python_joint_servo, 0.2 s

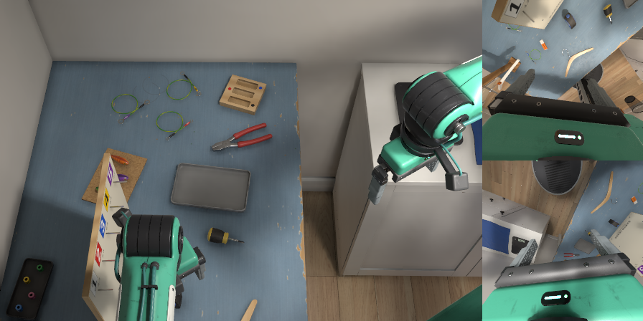R joints 137 19 -85 104 -42 97 -90, 344 4 554, 0 0 -100, 0 100 0, 110. L joints -4 118 23 115 123 -93 32, 422 419 435, 0 0 -100, 0 -100 0, 110. Torso joints 659. Base. Camera 47 495 1445, 45 -27 -85, -52 -86 0
right.servo_j([2.384, 0.338, -1.476, 1.815, -0.731, 1.701, -1.567])
right.gripper.move(0.110)
left.servo_j([-0.070, 2.060, 0.397, 2.000, 2.144, -1.627, 0.563])
left.gripper.move(0.110)
torso.move(0.659)
base.move(0.000, 0.000, 0.000)

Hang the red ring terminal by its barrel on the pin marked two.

right.servo_j([2.378, 0.337, -1.480, 1.809, -0.735, 1.702, -1.573])
left.servo_j([-0.082, 2.067, 0.400, 1.993, 2.145, -1.621, 0.559])
base.move(0.026, -0.010, 0.066)
